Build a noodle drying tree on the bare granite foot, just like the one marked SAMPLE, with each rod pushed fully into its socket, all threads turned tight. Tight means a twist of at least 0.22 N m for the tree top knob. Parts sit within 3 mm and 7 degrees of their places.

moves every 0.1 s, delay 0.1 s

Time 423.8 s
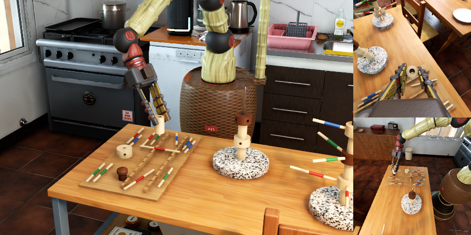C522 R490640593540582459429499430030e514540703

R548471517501492499500
R548471516501492499500
R548471517500493499500
R547470517500493499500
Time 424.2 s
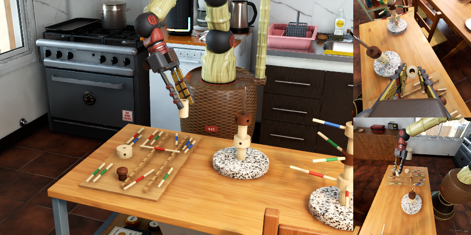C522 R510628599544582463436499423030e524530711

R547470517500493499500
R547470516501493500500
R547470516501493500500
R547470517500492499500
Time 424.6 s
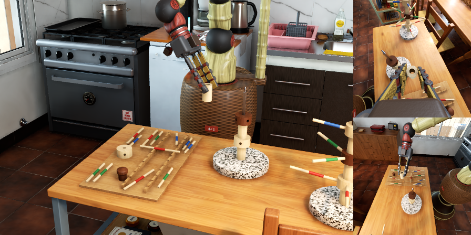C522 R527618605547582467443499418030e534522720

R546472517500492499500
R543476516500493499500
R537487513
R531498511501498499500
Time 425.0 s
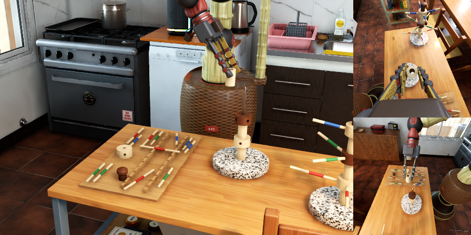C522 R548606612550582472452499412030e542517728

R521504508
R512504506500499499500
R506503504
R503501503
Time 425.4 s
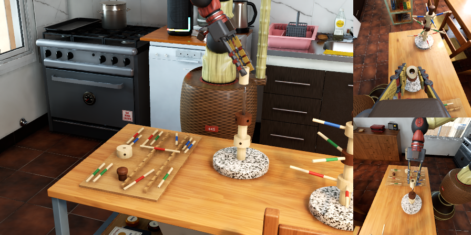C522 R558607615551582474454500411030e545516731

hold
hold
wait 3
R498498502
R497499502
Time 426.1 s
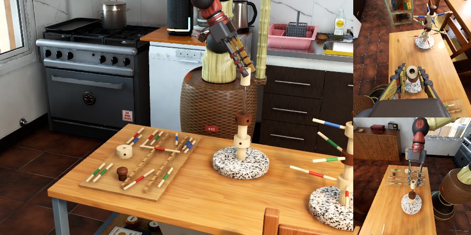C522 R559607615551582474454500411030e545516731

hold
hold
hold
R501502501
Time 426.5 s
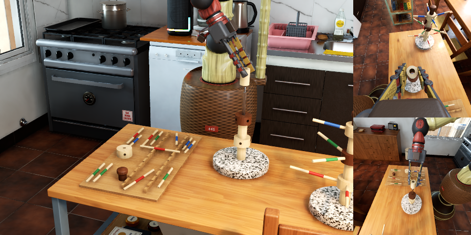C522 R559608616551582474454500411030e545516731

R502506500
R502510501
R500512501
R499511502
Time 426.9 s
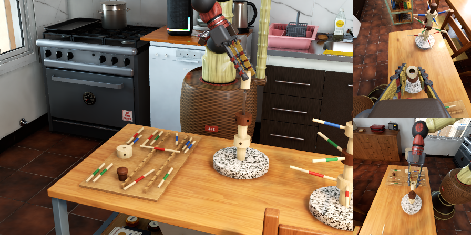C522 R559611615551582474454500411030e545517730

R499508502
R499505502
R499503501
R499501501
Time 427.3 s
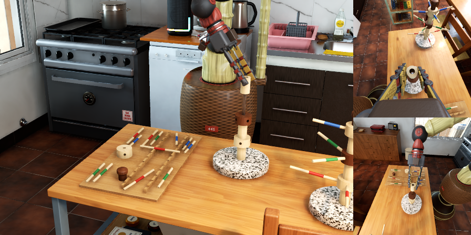C522 R559615615551582474454500411030e545518729

hold
hold
hold
R500503501
R500509501
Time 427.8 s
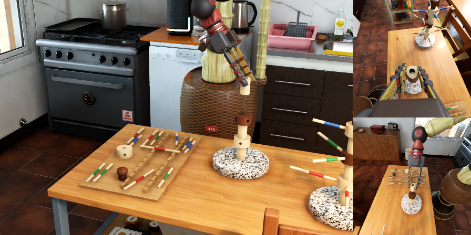C522 R559616615551582474454500411030e545518728

R499520501
R499527501
R499530502
R499527502
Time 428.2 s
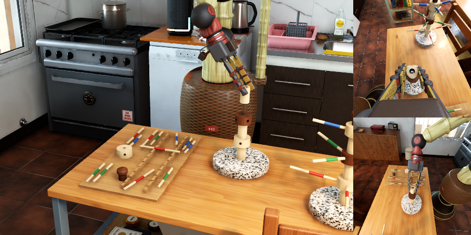C522 R559623615551582474454500411030e544520725

R499520502
R499513501
R499508502
R499507502
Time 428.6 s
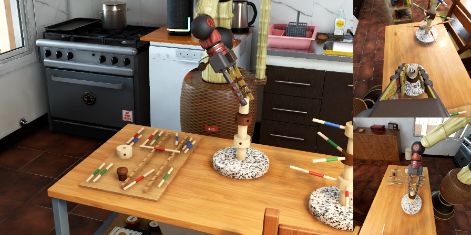C522 R559633615551582474454500411030e543523722

hold
hold
hold
R500498501500500500519
hold
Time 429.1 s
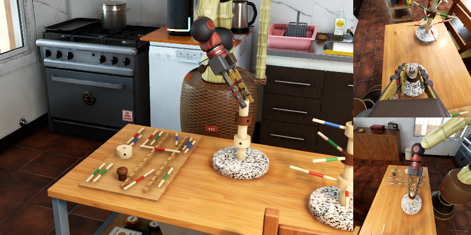C522 R559635615551582474454500411030e543523721

hold
hold
hold
hold
